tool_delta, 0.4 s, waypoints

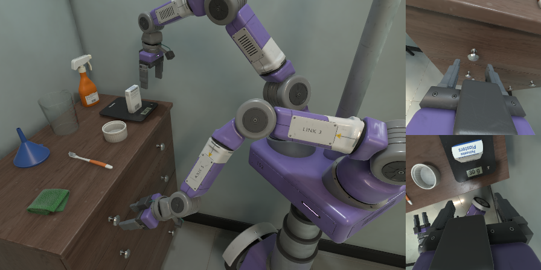R -206 432 983, -13 99 6, 40 0 92, 94. L -237 694 533, -82 53 21, 25 0 97, 60. Camera 792, -1 58 81, 100 1 0

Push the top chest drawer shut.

R500500500 L499500482500500500500
